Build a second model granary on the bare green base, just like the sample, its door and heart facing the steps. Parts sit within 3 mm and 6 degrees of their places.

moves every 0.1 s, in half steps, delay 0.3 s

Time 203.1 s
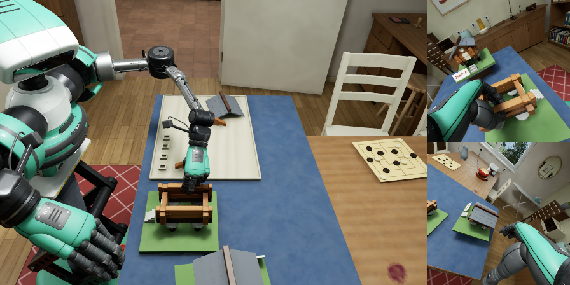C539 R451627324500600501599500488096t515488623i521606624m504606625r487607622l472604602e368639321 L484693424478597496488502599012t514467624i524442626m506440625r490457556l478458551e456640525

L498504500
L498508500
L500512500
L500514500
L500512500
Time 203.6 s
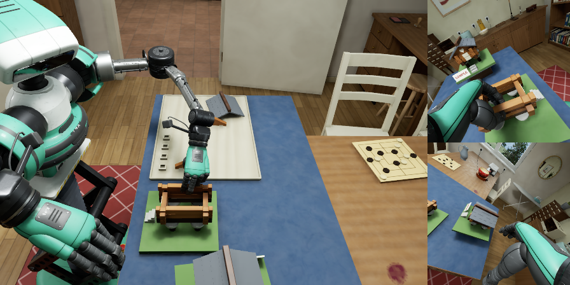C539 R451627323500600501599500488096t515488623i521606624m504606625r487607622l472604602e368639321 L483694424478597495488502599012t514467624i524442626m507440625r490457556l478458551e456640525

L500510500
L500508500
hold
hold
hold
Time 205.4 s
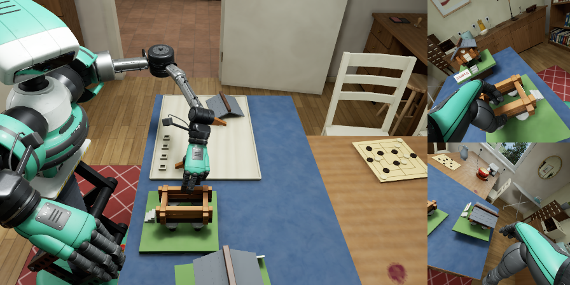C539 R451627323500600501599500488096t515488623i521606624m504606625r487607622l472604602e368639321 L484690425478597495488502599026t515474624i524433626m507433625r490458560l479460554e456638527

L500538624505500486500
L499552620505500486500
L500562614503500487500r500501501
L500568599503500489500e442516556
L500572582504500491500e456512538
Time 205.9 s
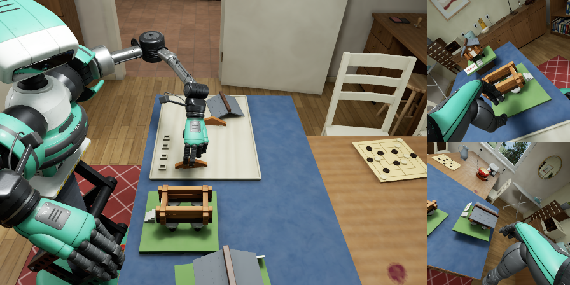C539 R451627324500600501599500488096t515488623i521606624m504606625r487607622l472604602e368639321 L484688455491600497487502599027t515474624i524433626m506433625r490459565l478461559e440637553

L500566556
L498556532501500498500
L500540515501500498500
L501526504
L500514500
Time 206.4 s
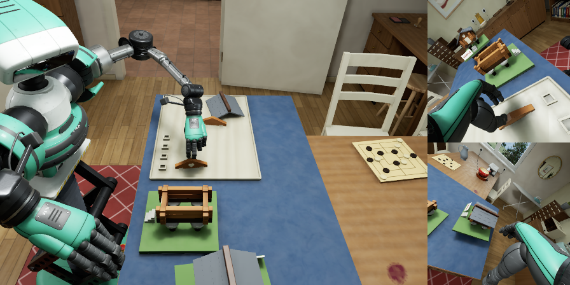C539 R451626324500600501599500488096t515488623i521606624m504606625r487607622l472604602e368639321 L485705476500600499487501599027t515474624i524433626m506433625r490460566l478461559e430642563

hold
L500502500
hold
hold
hold
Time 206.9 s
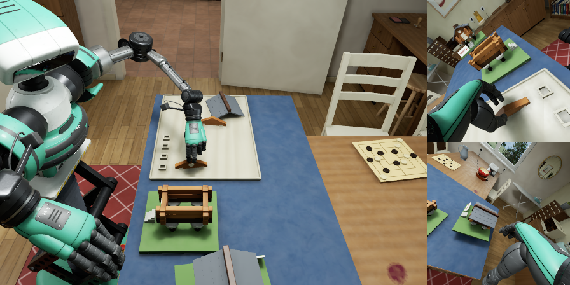C539 R451627323500600501599500488096t515488623i521606624m504606625r487607622l472604602e368639321 L485709478500600500487500599027t515474624i524433626m506433625r490460566l478461559e430643563

L502518500
L502536501500502500500
L500540502
L500532500t500497500i500505499m500502500
L500520500t500495500i500507499m500504500
Lt500495500m500504500
L500506500t500495500i500504500m500504500
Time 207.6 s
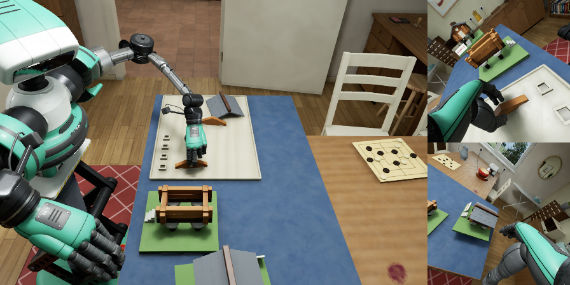C539 R451627323500600501599500488096t515488623i521606624m504606625r487607622l472604602e368639321 L485715478500600500488500599027t515474624i524433626m506433625r490460566l478461559e431645562

Lt500495500i500504500m500504500
Lt500498500m500504500
L500498500t500501500i499499500m500504500
L500484500t500497499i499501500m501500500
L500472500t501489497i499504499m500502499r500500499
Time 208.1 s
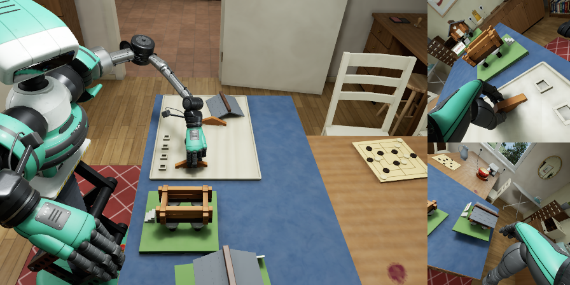C539 R451627323500600501599500488096t515488623i521606624m504606625r487607622l472604602e368639321 L485717478500600500488500599014t515468625i524440625m506439625r490460566l478461559e431646561

L500472500t502483495i499508498m500504498r500500497l501500497
L500482500t502481494i499509497m499508496
L500492500t502483494i498509497r500500497
L500498500i498510496m499509496r500500497l501499498
Ll501499498
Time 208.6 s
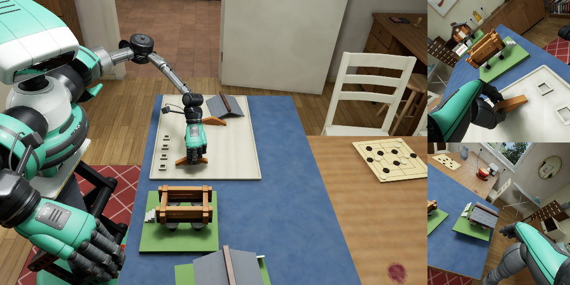C539 R451627323500600501599500488096t515488623i521606624m504606625r487607622l472604602e368639321 L485712478501600500488500599012t515466624i524440626m506439625r490460564l479461558e430644562

Lm500508497r500500497l500500498
L500498498i499509497r500499497l500500498
L499480494500504500500
L497460486500510500500r500499497l500499498e509480494
L491440463500526502500
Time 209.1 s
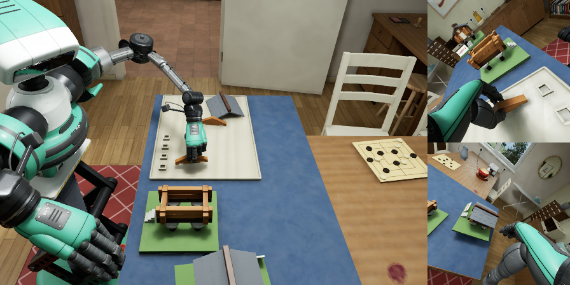C539 R451627323500600501599500488096t515488623i521606624m504606625r487607622l472604602e368639321 L485711478500600500488500599011t515466624i524441625m506440625r490460560l479460554e430644562

L485428440499544502500
L480434422499556504500i498509497r500499499l500499499
L479446417499560504500
L478456415499562504500e566484419
L478462415499562504500m499508496r499499499e565484407
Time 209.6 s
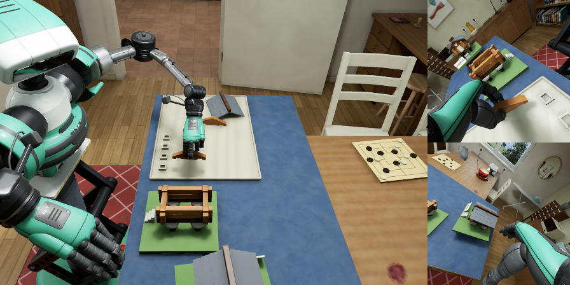C539 R451626324500600501599500488096t515488623i521606624m504606625r487607622l472604602e368639321 L482697468500600499511501599011t515466624i524441625m507440625r490459557l478459552e438640555

L478466415499562504500e559488398
L478474415501562504500e552492390
L478476413501560504500e544490380
L476484413501560504500e533492376
L478484415501562504500e520490367
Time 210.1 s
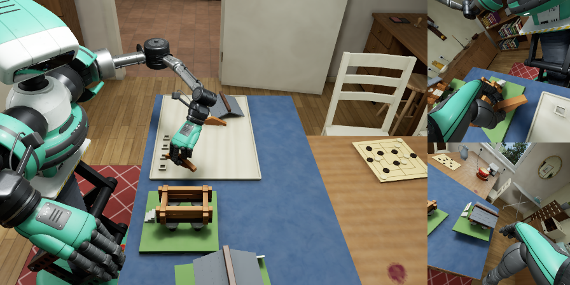C539 R451627324500600501599500488096t515488623i521606624m504606625r487607622l472604602e368639321 L477687448496600500559502581011t515466624i524441625m506440625r490458556l478458551e452638536

L479494417502562501500e508494360
L479500419502556501500e494496363
L480510429502550501500e483498374
L485522448502538501500
L489528466500526500500
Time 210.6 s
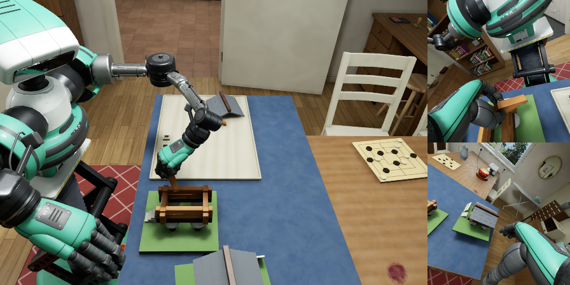C539 R451626323500600501599500488096t515488623i521606624m504606625r487607622l472604602e368639321 L471682424494600505595504532011t515466624i524441625m506440625r490458556l478458551e459637495

L494530483500512500500
L499522496500504498500
hold
L500506502
hold
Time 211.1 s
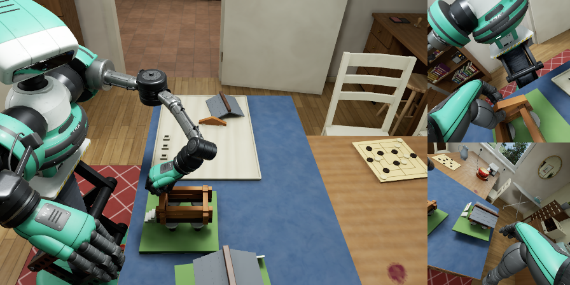C539 R451627323500600501599500488096t515488623i521606624m504606625r487607622l472604602e368639321 L467687413494600508600505507011t515466624i524441625m506440625r490458556l478458551e455640479

hold
L500502500t503483495i498510497r500499500
L500504500
L500506500
L498508500
L498510499
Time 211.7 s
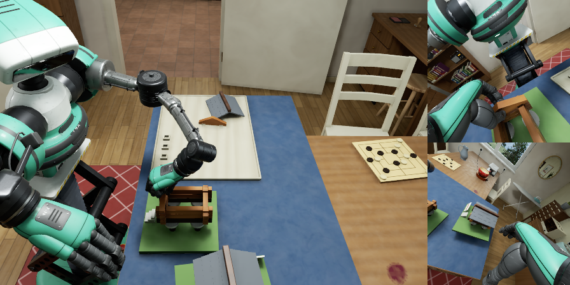C539 R451627323500600501599500488096t515488623i521606624m504606625r487607622l472604602e368639321 L468688413495600507600504507011t515466624i524441625m506440625r490457556l478458551e455640479

L500510500
L500510500
L500512500
L500512500
hold
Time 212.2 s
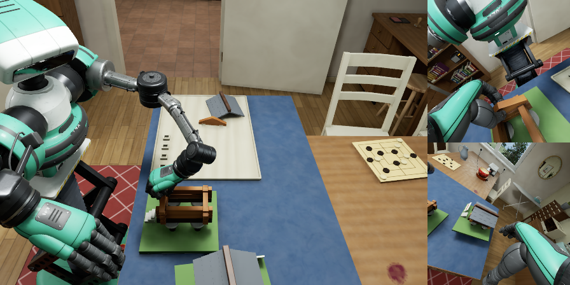C539 R451627323500600501599500488096t515488623i521606624m504606625r487607622l472604602e368639321 L467690413495600507600505507011t515466625i524441626m506440625r490457556l478458551e455641479

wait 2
L500506500t502487496i498507497m500506498
Lt501496499i499503499m500502499
Lt500501500i500499500m500499500
L500504500t500501500m500499500
Lt500502500i500498500m500498500
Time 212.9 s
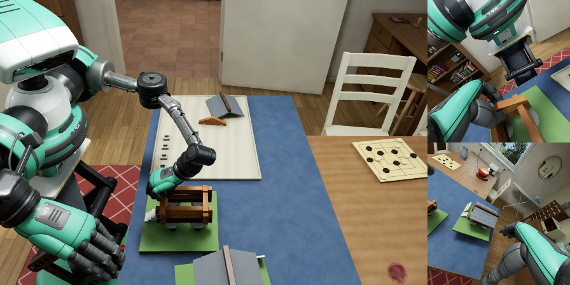C539 R451627323500600501599500488096t515488623i521606624m504606625r487607622l472604602e368639321 L467691413495600507600504507012t515467625i523440625m506440625r490457556l478458551e455642479

L500498500t500502500i500498500m500497500
L500484500t500506500i500493500m500494500r500501501l500501501
L500466502498498500500r500500503l500501504
L503436512498496500500i500496500r500501504l500501503e507460519
L507414529500492500500t500501500r500503504l501501505e509448537
L518420563500482498500r500502506l501501504e518458578
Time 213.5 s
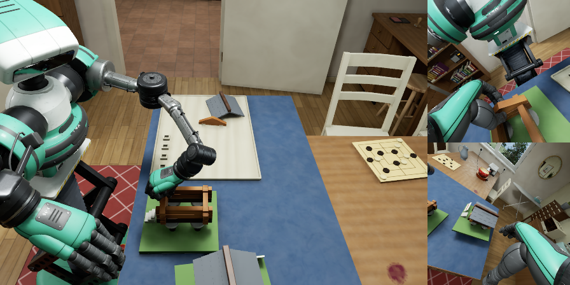C539 R451627323500600501599500488096t515488623i521606624m504606625r487607622l472604602e368639321 L468689413495600507600505507022t515472625i524435626m506434625r490458557l478459552e455640480

L528442600500470498500l500500503e517470626
L534468626498462500500l500500502e512482644
L535484631498460500500r500500502e496492646
L535500631500460500500e483502636
L533510632500460500500l501500501e469506632
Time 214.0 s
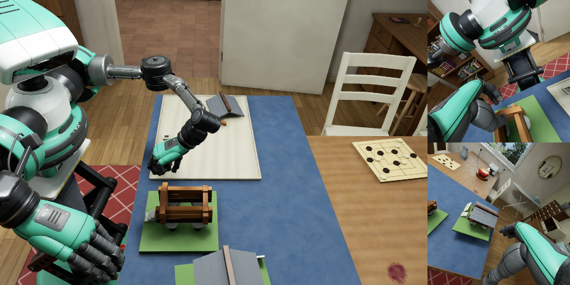C539 R451627323500600501599500488096t515488623i521606624m504606625r487607622l472604602e368639321 L471672425496600506598503520027t515474625i524433626m506432625r490460564l478460558e459632496

L535516629500460498500e464506617
L535518629500462498500l501501501e455506606
L535524629500462498500e450508595
L534528627500462498500e447510584
L534532626500462498500e444510574
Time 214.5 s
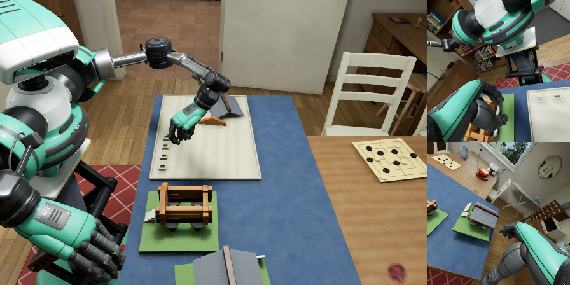C539 R451627323500600501599500488096t515488623i521606624m504606625r487607622l472604602e368639321 L482672463496600502582502557027t515474625i524433626m506432625r490460566l479460559e451634538

L532534626501462498500e448510563
L532540626501462498500e450512554
L533540624501462498500e457510542
L533544622501464498500e459508535
L533548622501464498500e466508527
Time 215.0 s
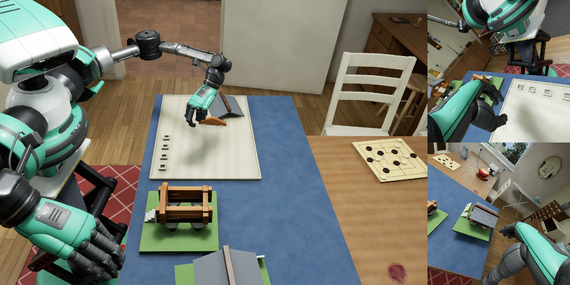C539 R451627324500600501599500488096t515488623i521606624m504606625r487607622l472604602e368639321 L491679497497600500558502582027t515474625i524433626m506432625r490460566l479461560e437637557

L530556618501464498500e476514520
L531556614501464498500e483512513
L528564604501468498500e493514504
L525566591501472498500e501514498
L518566563501482498500
